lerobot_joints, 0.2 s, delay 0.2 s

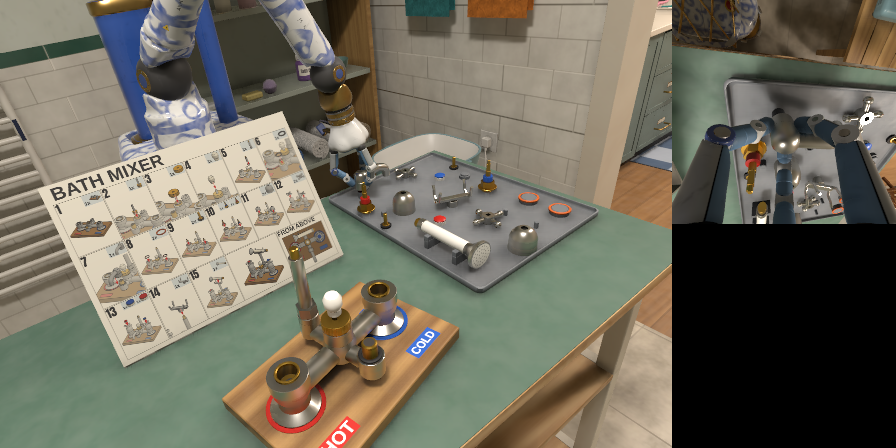R joints -17 39 34 128 -58 18 32, 317 299 56, 5 17 -98, 40 90 17, 27, tips 0 -21 146, 19 11 145, -19 11 146. Torso joints 595. Base. Camera 1072 -220 498, -74 43 -52, 56 82 -13
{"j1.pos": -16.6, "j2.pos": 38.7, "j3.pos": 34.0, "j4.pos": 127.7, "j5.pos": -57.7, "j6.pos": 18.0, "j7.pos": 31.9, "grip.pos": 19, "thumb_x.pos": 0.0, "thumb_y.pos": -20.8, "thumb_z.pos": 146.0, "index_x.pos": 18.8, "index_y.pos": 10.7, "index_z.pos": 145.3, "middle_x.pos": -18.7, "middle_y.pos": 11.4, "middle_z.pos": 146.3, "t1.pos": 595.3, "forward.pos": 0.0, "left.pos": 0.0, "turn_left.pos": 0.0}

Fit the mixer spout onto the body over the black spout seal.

{"j1.pos": -13.7, "j2.pos": 37.4, "j3.pos": 37.4, "j4.pos": 127.9, "j5.pos": -54.9, "j6.pos": 20.0, "j7.pos": 29.2, "grip.pos": 8, "thumb_x.pos": 0.0, "thumb_y.pos": 1.5, "thumb_z.pos": 134.2, "index_x.pos": -6.6, "index_y.pos": -2.9, "index_z.pos": 129.9, "middle_x.pos": 9.3, "middle_y.pos": -6.6, "middle_z.pos": 127.4, "t1.pos": 595.3, "forward.pos": 0.0, "left.pos": 0.1, "turn_left.pos": 0.0}
